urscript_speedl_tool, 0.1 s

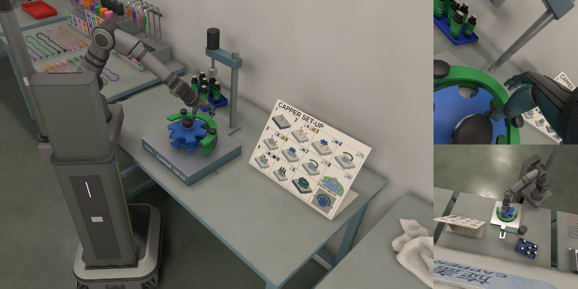R -53 908 1287, -1 100 0, 84 0 54, 66, tips 21 4 106, 20 84 105, 5 83 105. Base. Camera 1082, 1 63 77, 100 -1 0

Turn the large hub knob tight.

speedl(in_tool([0.053, -0.094, -0.005, 0.00, 0.00, 0.00]), a=5)
rq_move(24)
set_thumb([-0.036, -0.013, -0.009])
set_index([0.000, 0.000, 0.000])
set_middle([0.000, 0.000, 0.000])
set_base([0.000, 0.000, 0.00])
